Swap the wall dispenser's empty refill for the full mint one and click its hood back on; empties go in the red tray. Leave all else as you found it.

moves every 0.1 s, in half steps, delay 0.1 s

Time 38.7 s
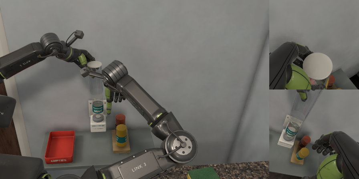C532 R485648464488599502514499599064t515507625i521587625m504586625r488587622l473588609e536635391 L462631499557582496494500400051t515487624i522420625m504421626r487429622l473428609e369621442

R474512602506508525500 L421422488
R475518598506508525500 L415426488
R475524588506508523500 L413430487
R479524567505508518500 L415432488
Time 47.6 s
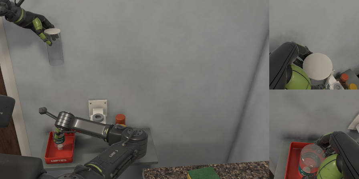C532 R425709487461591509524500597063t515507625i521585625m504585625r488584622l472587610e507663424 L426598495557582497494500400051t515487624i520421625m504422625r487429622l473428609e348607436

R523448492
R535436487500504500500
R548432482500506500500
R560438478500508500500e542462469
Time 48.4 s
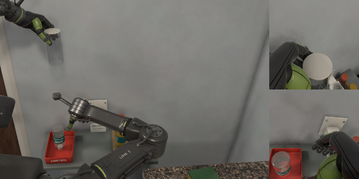C532 R446687481461591513532500595064t515507625i521586625m504586625r488587622l472589609e523651412 L426598495557582497494500400051t515487624i520421625m504422625r487429622l473428609e348607436

R597486491500512500500
R599492493498512500500
R599498495498512500500
R598504501500512498500
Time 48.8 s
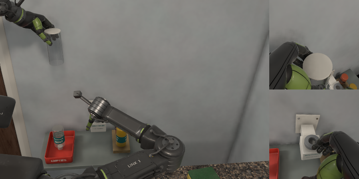C532 R468685479462591516541500591064t515507625i521586625m504586625r488587622l472589609e533650398 L426598495557582497494500400051t515487624i520421625m504422625r487429622l473428609e349607436

R596508505500512498500
R591514511500512500500
R587520519500512500500e512500471
R570524525500512500500
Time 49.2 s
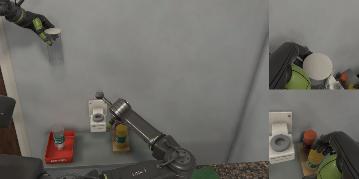C532 R489687480464591520549500587064t515507625i521586625m504586625r488587622l472589609e539651387 L426598495557582497494500400051t515487624i520421625m504422625r487429622l473428609e348607436

R550524530500510498500
R528522526500506498500
R511512519502504500500
R501504508
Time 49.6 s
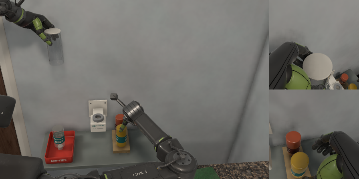C532 R501692486466591522555501584064t515507625i521586625m504586625r488587622l472589609e539652387 L426598495557582497494500400051t515487624i520421625m504422625r487429622l473428609e348607436

hold
hold
hold
hold
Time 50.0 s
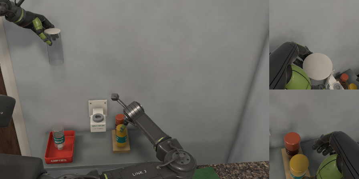C532 R502693488466591523555500583064t515507625i521586625m504586625r488587622l472589609e539652387 L426598495557582497494500400051t515487624i520421625m504422625r487429622l473428609e348607436

hold
hold
R496496498
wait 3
R494506500
R490518503
R485534507
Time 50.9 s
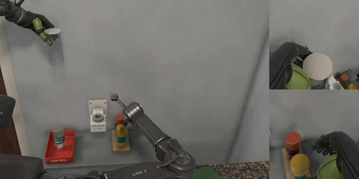C532 R501694488466591523555500583064t515507625i521586625m504586625r488587622l472589609e539653388 L426598495557582497494500400051t515487624i520421625m504422625r487429622l473428609e348607436

R481546509
R479548508
R481542507
R486528505
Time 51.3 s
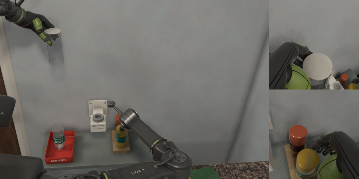C532 R498704490466591522555500583064t515507625i521586625m504586625r488587622l472589609e537656391 L426598495557582497494500400051t515487624i520421625m504422625r487429622l473428609e348607436

R492514503
R496504500 Lt503463490i500523495m500516495r500501499
hold
hold
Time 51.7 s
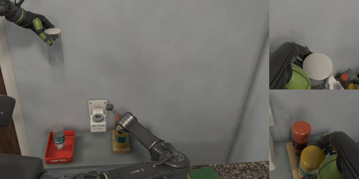C532 R496708491466591523555500583064t515507625i521586625m504586625r488587622l472589609e536658392 L426598495557582497494500400051t515487624i521421625m504422625r487430621l473428609e348607436

hold
Rt500511500i500488500m500488500r500488500l500490500
hold
Rt499511500i500488500m500488500r500488500l500492499
Rt499502500i500491500m500491500r500491500l500494499
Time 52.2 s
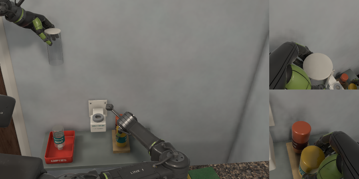C532 R496708491466591523555500583047t516514625i521577625m504577625r488578622l473580610e536658392 L426598495557582497494500400051t515487624i521421625m503422625r487430621l473428609e348607436

Rt500504499i499498499m500501499r500496500
Rt501512498i499497499m500502499
Rt502518497i499496499m500501499
Rt502514498i500493499m500498499
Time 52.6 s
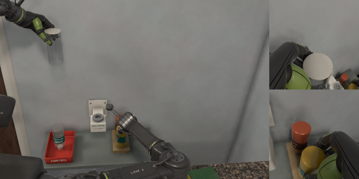C532 R496708491466591523555500583044t515516624i521575625m504575625r488571622l473574609e536658392 L426598495557582497494500400051t515487624i521421625m503422625r487430621l473428609e348607436

R498494498t501514498i500488498m500493499r500497500l500496500
R498486498i500487498
R498470500
R498450500500498500500t501515497m500495499
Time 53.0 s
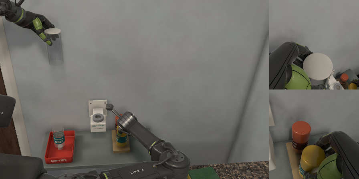C532 R496707491466591522555500583042t515517624i521575625m504574625r488569622l473571609e536658392 L426598495557582497494500400051t515487624i521421625m503422625r487430621l473428609e348607436

R494430500500494500500
R492414499500488498500
R486406503500484498500
R477400506500484500500e493464516 Le504500500
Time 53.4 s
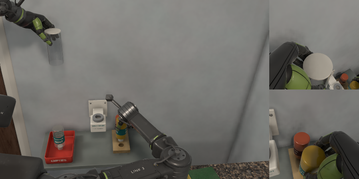C532 R496694491465591521551500586042t515517624i521575626m504574625r488568622l473570609e536653392 L426598495557582497494500400051t515487624i521421625m503422625r487430621l473428609e348607436

R463400509500482500500e486460525
R453404511500480500500t503516498
R443414514500482500500
R433426517500482500500
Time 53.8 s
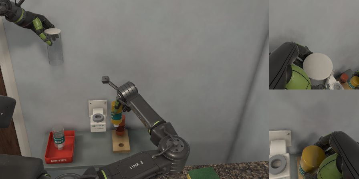C532 R489674493463591516539500592042t515517624i521575626m504574625r488568622l473570609e534646397 L426598495557582497494500400051t515487624i521421625m503422625r487430621l473428609e348607436

R429448517500484500500
R433468517500486500500
R445490512500488500500
R461508507502492500500
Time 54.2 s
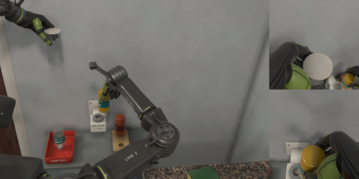C532 R474662497461592511528500596042t516517625i521575626m504574625r488568622l473570609e527641407 L426598495557582497494500400051t515487624i521421625m503422625r487430621l473428609e348607436

R478518502502496500500
R490516499
R496508498
hold
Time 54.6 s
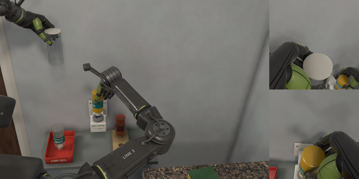C532 R469665498461591510524500597042t516517625i521575626m504574625r488568622l473570609e525642409 L426598495557582497494500400051t515487624i521421625m503422625r487430621l473428609e349607436

hold
Lt504462490r500500501
hold
Rt501516497i499489498
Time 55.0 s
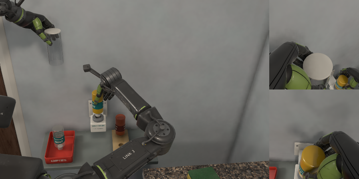C532 R469666498461591510524500597042t516517625i521575626m504574625r488568622l473570609e525642409 L426598495557582497494500400051t515487624i521421625m503422625r487430622l473428609e349607436

R500498498
R500500498
R500506498
R498512498
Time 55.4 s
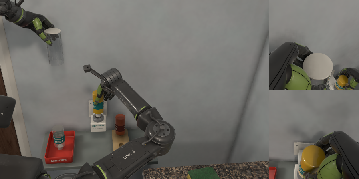C532 R469667499461591510524500597042t515517624i521575625m504574625r488568622l473570609e525643409 L426598495557582497494500400051t516488624i521421625m504422625r487430622l473428609e348607436

R498518498
R498518498
R498514498
R498506498 Lt502462490
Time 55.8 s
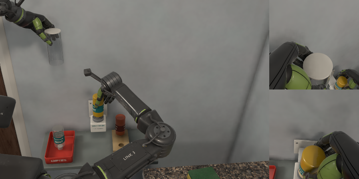C532 R469671499461591510524500597042t515517624i521575625m504574625r488568622l473570609e526644409 L426598495557582497494500400051t516488624i521421625m504422625r487430622l473428609e348607436

hold
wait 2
R498502498t500508499i500494499m500498499
R498500498t499500500i500499500m500500501
Rt500498500i500502500m500502500r500502500l500502500
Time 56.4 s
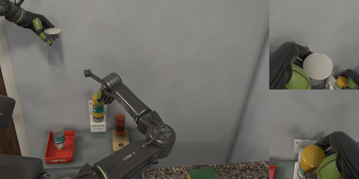C532 R469671499461591510524500597043t516517624i521575625m504573625r488568622l473570609e526645409 L426598495557582497494500400051t515488624i521421625m504422625r487430622l473428609e349607436

Rt500496500i500504500m500504500r500505500l500505500
R500494498t500491500i500511500m500511500r500516500l500515500
R504482496t500489500i500512500m500513500r500516500l500516500 L498498498
R513462493t500493500i500508500r500514499 L506506496
